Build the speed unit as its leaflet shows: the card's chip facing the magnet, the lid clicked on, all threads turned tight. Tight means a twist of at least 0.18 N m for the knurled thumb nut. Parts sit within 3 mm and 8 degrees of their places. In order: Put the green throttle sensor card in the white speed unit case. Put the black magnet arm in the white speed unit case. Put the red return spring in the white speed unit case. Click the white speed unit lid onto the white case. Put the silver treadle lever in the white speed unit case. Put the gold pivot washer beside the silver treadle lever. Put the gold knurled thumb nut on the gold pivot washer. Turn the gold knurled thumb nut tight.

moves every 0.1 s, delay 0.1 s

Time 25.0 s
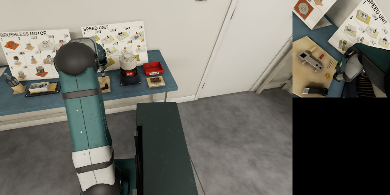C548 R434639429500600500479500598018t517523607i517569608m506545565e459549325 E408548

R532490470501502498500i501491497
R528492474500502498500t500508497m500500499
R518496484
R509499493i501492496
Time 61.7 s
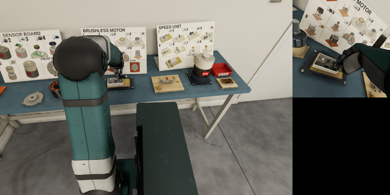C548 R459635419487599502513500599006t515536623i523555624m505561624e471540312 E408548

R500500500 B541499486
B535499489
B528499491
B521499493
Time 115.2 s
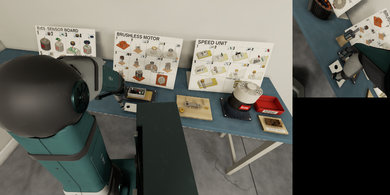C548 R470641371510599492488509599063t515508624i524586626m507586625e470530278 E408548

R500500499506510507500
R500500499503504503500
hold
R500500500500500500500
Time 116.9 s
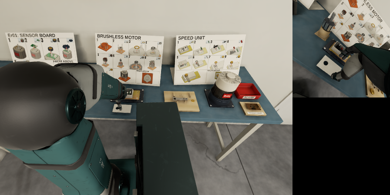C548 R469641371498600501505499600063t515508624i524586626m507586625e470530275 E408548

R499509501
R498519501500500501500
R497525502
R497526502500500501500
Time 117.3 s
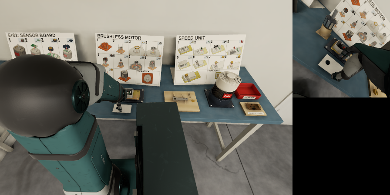C548 R468646371498600501505499600063t515508624i524586626m507586625e470530279 E408548

R497521501
R499514500
R500508500
R500504500
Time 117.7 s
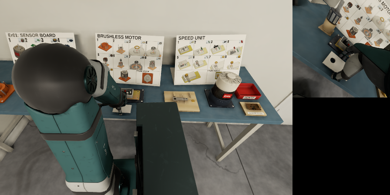C548 R467654371497600501505499600063t515508624i524586626m507586625e470531288 E408548

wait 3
Rt500505500i500496500m500495501
hold
Ri500496500m500495500
Rt500504500i500495500m500495500
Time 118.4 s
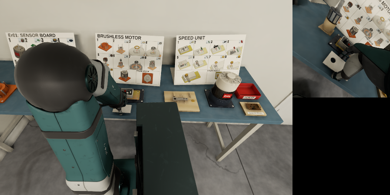C548 R467654372497600501505499600058t515510624i524583626m507584626e470531289 E408548

Rt500504500m500495500
Rt501500500i500500499m500499500
Rt501515498i500494499m500493498
Rt502529494i499487498m499486496
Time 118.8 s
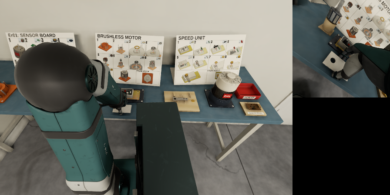C548 R467654372497600501505499600054t515512624i524580625m507581626e470531289 E408548

Rt503540489i498481497m499481495
Rt503536491i498483498m499484496
Rt503533492i499483497m500483496
Rt502529494i499485498m500486497
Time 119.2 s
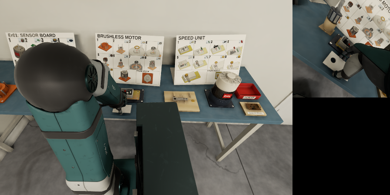C548 R467655371497600501505499600050t515514624i523579625m506579625e470531289 E408548

Rt502523496i500488499m500489498
R500500500t501516498i499492499m500492499
R500498500t501511499i500494500m500494500
R500494500t501509499i499495499m500495499
R500486500t501509499m500496499
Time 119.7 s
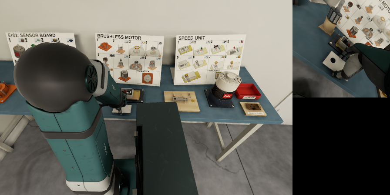C548 R467654371497600501505499600051t515513624i524579625m507579625e470531289 E408548

R500478501t501513499m499494499
R500472504t501518497i500492499m499492498
R500470510t502522497i499490499m499490498
R500477524i499489499
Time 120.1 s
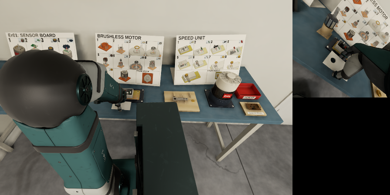C548 R467646372497600501505499600051t515513624i524579625m506579625e470530281 E408548

R499486537499499500500
R499493545498498499500t501521497m500490498
R499495544t501520497i500490499
R499496534
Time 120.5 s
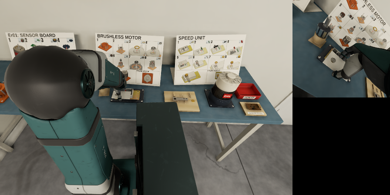C548 R467639386498600499504501600050t515514624i523579625m506579625e470531288 E408548

R499498521t501518497m500491498
R500499509i499491499
Rt500517497m500492498
hold
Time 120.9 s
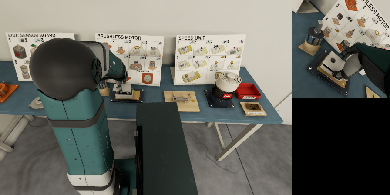C548 R467638396498600499504501600051t515514624i524579625m506579625e470533296 E408548

R500500500
R500501501
R502507503t501519497m500491498
R504513505
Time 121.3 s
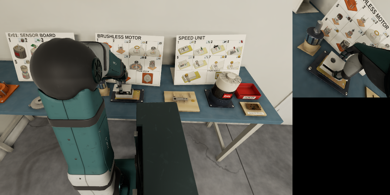C548 R467638396498600499504501600051t514514624i524579625m507579625e470533296 E408548

R504515505499501500500
R503514503
R501510501
R500506500
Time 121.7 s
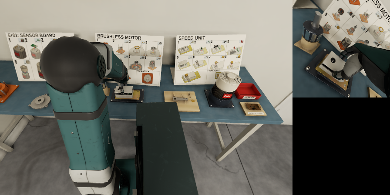C548 R468644398498600498504502600051t514514624i524579625m507579625e471535301 E408548

R500502500
R500502501
R500502500
hold
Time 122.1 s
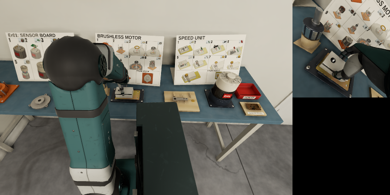C548 R468645398498600499504502600051t514514624i524579625m507579625e471535303 E408548

R500501499
R500501499
R501502500t502518497
R501502500
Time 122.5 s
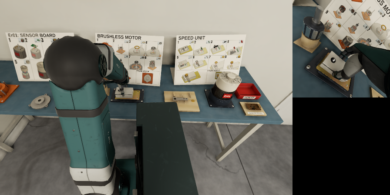C548 R468646398498600499504502600051t514514624i524579625m507579625e471536303 E408548

R500503500
R500503500
hold
R500502500
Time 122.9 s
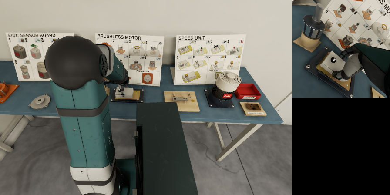C548 R469647398498600499505501600051t515513624i524579625m507579625e471536304 E408548

hold
hold
hold
R500500500500500500500
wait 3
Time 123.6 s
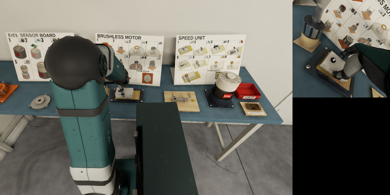C548 R469647398498600499504501600051t515513624i524579625m507579625e471536304 E408548

R500500500
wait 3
Rt501516498i499493499m500493498
Rt500506500i500497500m500497500
Rt500499500i500501500m500501500
Rt500497500i500503500m500503500
Rt500496500i500504500m500504500
hold
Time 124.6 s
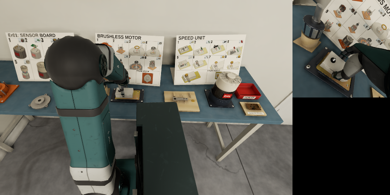C548 R469647398498600499505501600054t515511624i524581625m507581625e471536304 E408548

Ri500502500
hold
Rt500501500
R500498500t500501500
R500495500t500506500i500496500m499496500
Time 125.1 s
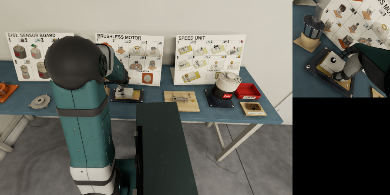C548 R469647398498600499505501600060t515509624i524584625m507584625e471536304 E408548

R502492500500499499500t501509500
R504491500500498498500t500503500
R503493500t501510499i500494500m500495499
R501497500501499499500t500499500i500499500m500499500
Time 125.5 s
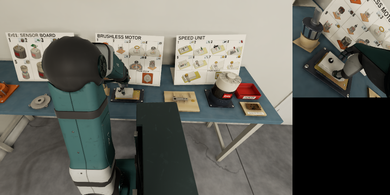C548 R470644398500600499503501600050t515515624i524580625m506580625e471535302 E408548

hold
R500500500500500500500t499502500i500496500m500496500
R500500500t500505500i500491500m500490500
Rt500503500i500499500m500499500
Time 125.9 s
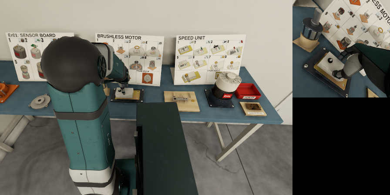C548 R470643398500600500502500600044t515517624i524576625m506576625e471535301 E408548

Rt501515498i499494499m500494499
Rt500503500i500496500m500496500
Rt500503500i500496500m500496500
Rt500503500i500498500m500498500
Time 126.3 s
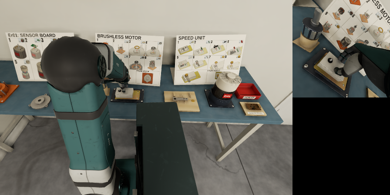C548 R470643398500600500502500600028t516526624i523569625m506569625e471535301 E408548

Rt501518495i499492498m500492497
Rt500502500i500498500m500498500
R500502500t499495501i501501501m500501501
R500504500i501504501
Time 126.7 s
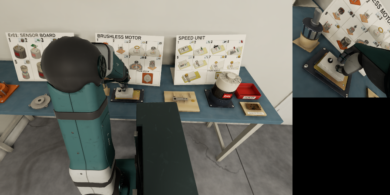C548 R470643398500600500502500600016t516534622i523565625m506565624e471535301 E408548

R500505500
R500505500
R500507499m500501500
R500508499t501498501
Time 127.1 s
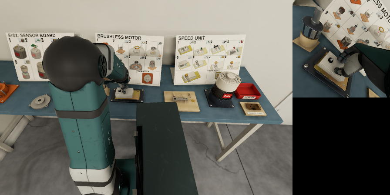C548 R470644399500600500502500600025t515527624i524567625m506567625e471535302 E408548

R500510499i500502501
R500510500t501497501
R500512499m501501501
Ri500503501
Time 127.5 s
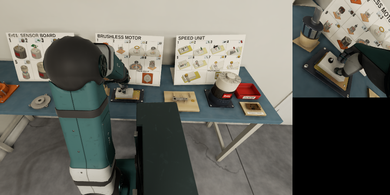C548 R470645399500600500502500600026t514526624i524566625m506568625e471535303 E408548

R500513499
Ri500504501m500501500
Rt502497501
Ri501505501
hold
Ri501506501m500501501
Rt503497502
R501510499i501507501
R501505498
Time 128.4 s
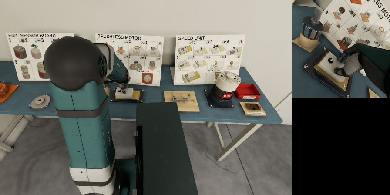C548 R469644399500600500502500600027t514526624i524568625m507568625e471535303 E408548

R501496497t503496501
R500484495t503495501
R500472494t500498500i500498500m500499500
R500469493t499501499i500496500
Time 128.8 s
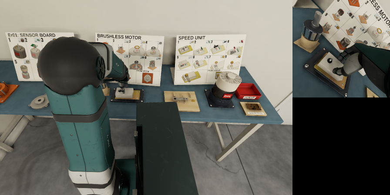C548 R470640397500600499502501600033t517523626i524573626m507569626e471534299 E408548

R501478495t498502499
R501489497
hold
Rt500501500
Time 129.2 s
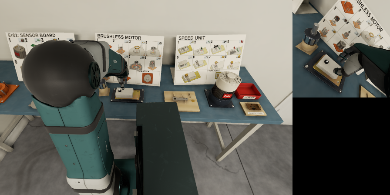C548 R470632395500600500502500600029t515524625i524569626m507568626e471532292 E408548

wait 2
Rt500499500i500501500m500500499
Rt499493501i498509501m499494497
Rt500480502i497523502m498479478
Rt500469499i496531499m499476461
Rt500470497i493526496m502484457
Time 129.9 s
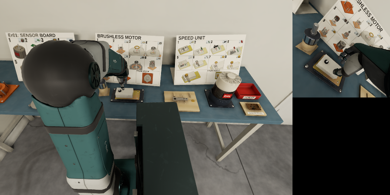C548 R470632395500600500502500600036t515518626i523579628m504559619e471532292 E408548

Ri494515496m502497473
Rt500491498m500500487
Rm500500495
hold
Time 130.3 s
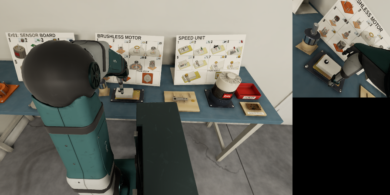C548 R470632395500600500502500600071t515489623i516606624m506544577e471532292 E408548

R500498501501500500500t500510502i499490502
R502495502504501500500t500511501i499488501
R504490504508503501500t500514501i500488501
R506483507512505502500t500510500i500489500
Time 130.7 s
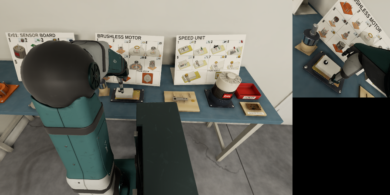C548 R470631396500600502503498600059t515496625i515597626m506544574e471532291 E408548

R508479509516505503500t500511500i500487500
R509478510518506503500t500511500i500488500
R509478510518506503500t500511500i500488500
R509478511518505503500t500510500i500488500
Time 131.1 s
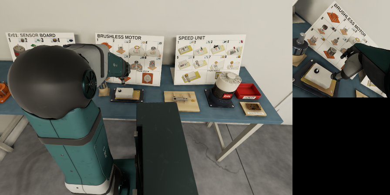C548 R473623400497597524511477597039t515509625i515582625m506544574e471531286 E408548

R509478511518505503500t500509500i500488500
R509478511518504503500t500509500i500495500
R509479510517504503500t500502500
R508483509515503503500t501508498i501489498m500500499
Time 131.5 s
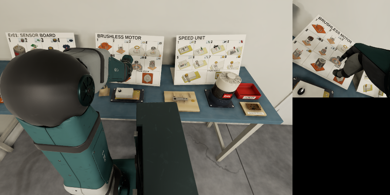C548 R477612406495587549519453586021t515520625i515569626m506544574e471530283 E408548

R506487507512502502500t500503500i500497500m500500501
R504493504507501501500t501511498i501491498m500500499
R502497502t499501501i499504501m500500501
R501499501501500500500
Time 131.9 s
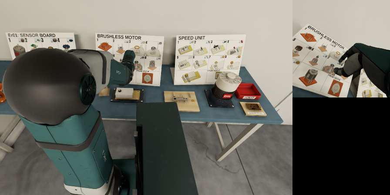C548 R479606409495578563524440576012t516527624i516564625m506543574e471531284 E408548

R500500500
Rt500499500
hold
B499500500
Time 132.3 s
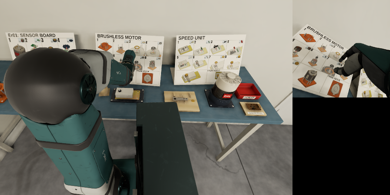C548 R479606410495577564524439576014t515527625i515567626m506544575e471531284 E408548

B495500500
B489500500
B482500499
B476500499
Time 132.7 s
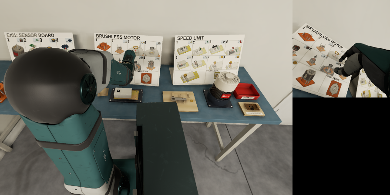C548 R479606410495577564524439576014t515527624i515567626m506544575e471531284 E408548

B470500499
B464500499
B458500498
B454500498
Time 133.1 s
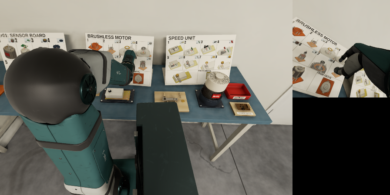C548 R479606410495577564524439576014t515527624i515567626m506544575e469531284 E408548

B449500498
B444500498
B440500497
B437500497
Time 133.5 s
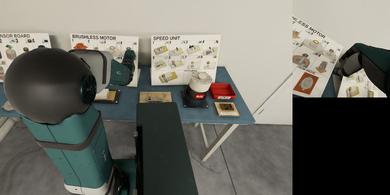C548 R479606410495577564524439576014t515527624i515567626m506544575e468531284 E408548

B433500497
B430500497
B429500497
B428500497
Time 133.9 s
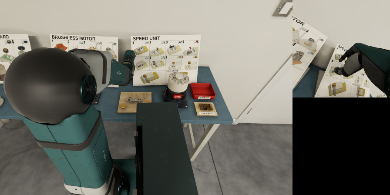C548 R479606410495577564524439576014t515527624i515567626m506544575e467531284 E408548

B426500497
B426500497
B426500497
B426501497
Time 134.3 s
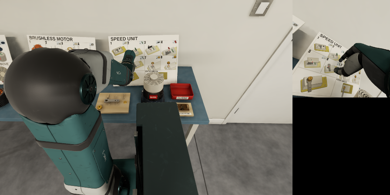C548 R479606410495577564524439576014t515527624i515567626m506544575e467531284 E408548

B428501497
B429500499
B432500500
B435500498
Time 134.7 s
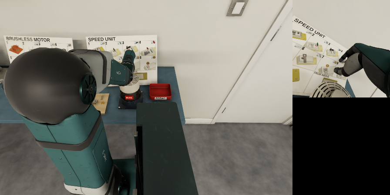C548 R479606410495577564524439576014t515527624i515567626m506544575e468531284 E408548

B438500497
B441500497
B445500497
B451500498
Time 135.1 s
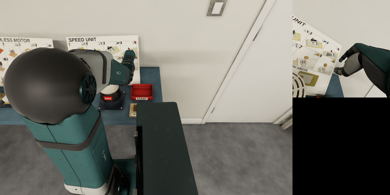C548 R479606410495577564524439576014t515527624i515567626m506544575e468531284 E408548

B456500498
B461500499
B466500499
B472500499
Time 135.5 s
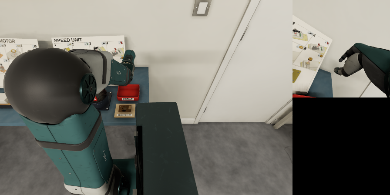C548 R479606410495577564524439576014t515527624i515567626m506544575e469531284 E408548

B478500499
B485500499
B491500500
B497500502
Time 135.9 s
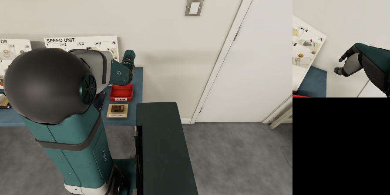C548 R479606410495577564524439576014t515527624i515567626m506544575e471531284 E408548

B500500508
B501500519
B500500532
R500500500 B500500543
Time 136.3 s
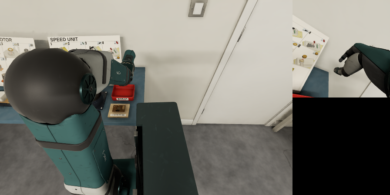C548 R479606410495577564524439576014t515527624i515567626m506544575e472531284 E408548

B500500552
R499500500 B500500561
B500500568
B500500573
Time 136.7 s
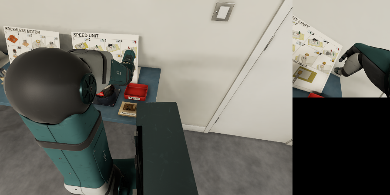C548 R479606410495577564524439576014t515527624i515567626m506544575e472531284 E408548

R499500500 B500500577
B500500579
B500500578
B500500576
